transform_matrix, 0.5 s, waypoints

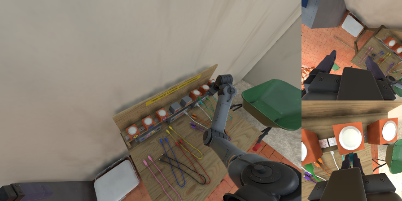R 381 -752 174, 17 -31 -93, -4 -95 31, 13. L 321 210 478, 0 0 -100, 38 -92 0, 94. Base. Camera 221 -44 779, 50 -36 -79, -58 -81 0
right matrix: 0.984 -0.039 0.171 0.381 0.017 -0.949 -0.314 -0.752 0.175 0.312 -0.934 0.174; gripper: 0.013
left matrix: 0.924 0.382 0.005 0.321 0.382 -0.924 -0.002 0.210 0.003 0.004 -1.000 0.478; gripper: 0.094
base: 0.000 0.000 0.000

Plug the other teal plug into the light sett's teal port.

right matrix: 0.984 -0.041 0.175 0.404 0.017 -0.948 -0.317 -0.753 0.179 0.315 -0.932 0.178; gripper: 0.000
left matrix: 0.924 0.382 0.005 0.321 0.382 -0.924 -0.003 0.210 0.003 0.004 -1.000 0.478
base: 0.000 0.000 -0.001
